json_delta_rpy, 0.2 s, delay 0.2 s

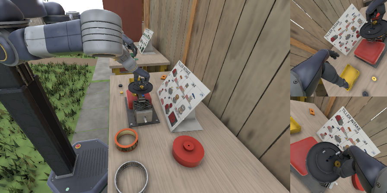R 503 -24 224, -1 -1 -100, 97 26 -1, 8, tips 16 31 124, 15 64 125, 6 44 68, -10 40 61, -20 39 55. L 464 311 322, 0 0 -100, -91 42 0, 94, tips 15 7 124, 24 -102 125, 6 -101 125, -10 -40 66, -21 -39 59. Base. Camera 380 -688 606, 18 81 -56, 98 -21 1

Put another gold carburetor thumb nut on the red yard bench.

{"right": {"position": {"x": 0.3, "y": -0.1, "z": 2.0}, "rotation": {"roll": 0.1, "pitch": -0.1, "yaw": 11.1}, "grip": 0.00, "thumb": {"thumb_x": 0.0, "thumb_y": -2.8, "thumb_z": 0.8}, "index": {"index_x": -0.2, "index_y": 2.0, "index_z": 0.8}, "middle": {"middle_x": 0.0, "middle_y": 0.0, "middle_z": -0.9}, "ring": {"ring_x": 0.1, "ring_y": 0.8, "ring_z": -1.6}, "little": {"little_x": -0.2, "little_y": 0.5, "little_z": -1.4}}, "left": {"grip": 0.97}}
